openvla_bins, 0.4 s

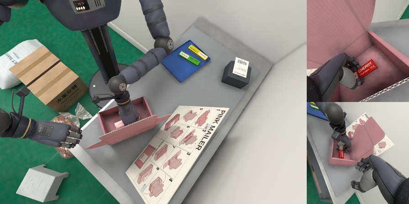R -313 118 574, 2 35 94, 99 12 -6, 40, tips 15 19 124, 21 74 125, 4 74 125, -13 75 122, -27 77 109. L -128 96 746, -7 34 94, -39 -87 29, 29, tips 15 -23 124, 21 -68 125, 4 -67 126, -13 -67 122, -27 -64 109. Camera 1617, 7 -34 -94

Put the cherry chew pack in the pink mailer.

128 128 128 128 128 128 106 128 128 128 128 128 128 128 128 128 128 128 128 128 128 128 128 128 128 128 128 128 103 128 135 128 128 123 128 128 122 128 128 122 129 128 123 128
